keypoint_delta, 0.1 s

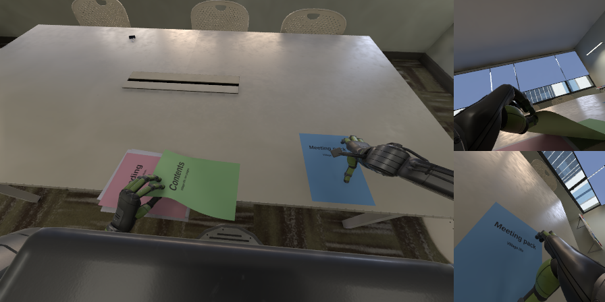R 439 552 303, 14 99 -1, 30 -3 95, 96, tips 15 -36 106, 21 129 107, 4 131 108, -13 131 104, -30 124 84. L -198 482 176, 57 40 72, 0 87 -49, 7, tips 18 -38 125, 21 -51 121, 4 -68 125, -12 -68 122, -28 -71 109. Base. Head 5 58. Camera 1325, 0 84 54, 100 0 0

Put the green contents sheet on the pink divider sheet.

R500500500t501500499i500499500m500499500l500501499 L491500501501494503501506496t500497499i499504498m500500500l500500500 B500500500 E500500
